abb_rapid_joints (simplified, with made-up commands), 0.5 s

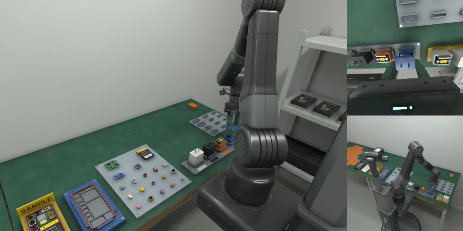R joints 37 35 106 0 48 -37, 308 -267 104, -12 10 -99, -1 -100 -10, 51. Torso joints 475. Base. Camera -154 569 643, 63 -61 -48, -66 -74 6
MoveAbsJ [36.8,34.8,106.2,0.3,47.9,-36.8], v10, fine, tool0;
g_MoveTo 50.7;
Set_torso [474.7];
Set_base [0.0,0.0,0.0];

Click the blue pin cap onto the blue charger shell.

MoveAbsJ [36.8,36.2,107.1,-0.6,45.4,-36.0], v30, fine, tool0;
g_MoveTo 40.7;
